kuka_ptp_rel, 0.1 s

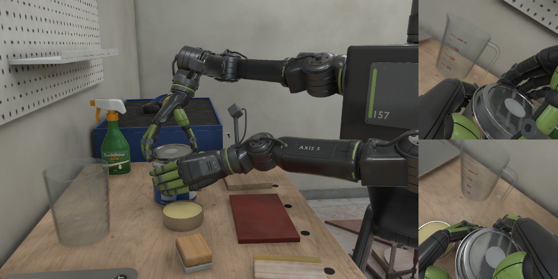R joints 57 92 -49 117 82 -73 65, 406 -409 128, -6 35 -93, 83 -51 -24, 92, tips 15 11 127, 22 119 116, 4 118 117, -13 116 116, -28 110 98. L joints 68 -22 -93 62 14 -28 136, 418 -410 81, -17 -89 -42, -98 18 0, 96, tips 14 13 123, 22 -105 124, 4 -102 125, -13 -100 122, -28 -98 105. Torso joints 411. Camera 941 160 370, -72 -64 -27, -66 75 -1

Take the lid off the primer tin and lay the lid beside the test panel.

R: PTP_REL {A1 0.29, A2 -0.22, A3 0.37, A4 -0.31, A5 0.23, A6 -0.63, A7 -0.25}
R: GRIP(77.3)
R: SET_thumb({thumb_x -0.6, thumb_y -7.4, thumb_z 4.1})
R: SET_index({index_x -0.7, index_y 5.4, index_z -0.1})
R: SET_middle({middle_x 0.2, middle_y 3.1, middle_z 0.3})
R: SET_ring({ring_x 1.0, ring_y 1.3, ring_z 0.0})
L: GRIP(86.8)
